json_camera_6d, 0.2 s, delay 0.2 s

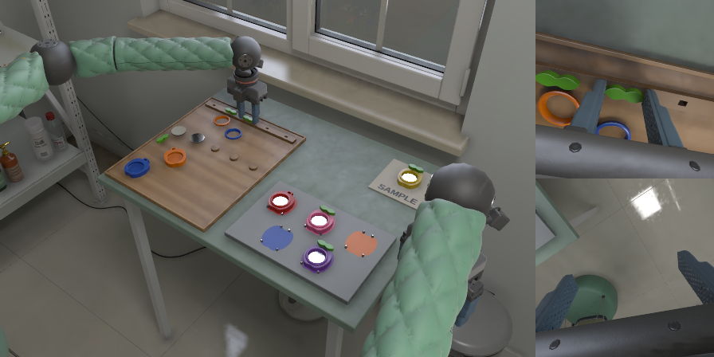R 258 177 875, 2 74 67, 57 54 -62, 110. L -56 -183 1634, 3 74 67, 80 39 -46, 41. Camera 995, -2 -74 -67
{"right": {"position": [0.258, 0.177, 0.875], "rotation": [0.820, -0.397, 0.412, 0.572, 0.542, -0.616], "gripper": 0.110}, "left": {"position": [-0.056, -0.183, 1.634], "rotation": [0.600, -0.549, 0.581, 0.799, 0.389, -0.458], "gripper": 0.041}}

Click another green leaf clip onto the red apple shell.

{"right": {"position": [0.258, 0.177, 0.875], "rotation": [0.821, -0.397, 0.411, 0.571, 0.542, -0.617], "gripper": 0.110}, "left": {"position": [-0.046, -0.194, 1.578], "rotation": [0.600, -0.550, 0.581, 0.799, 0.389, -0.458], "gripper": 0.031}}
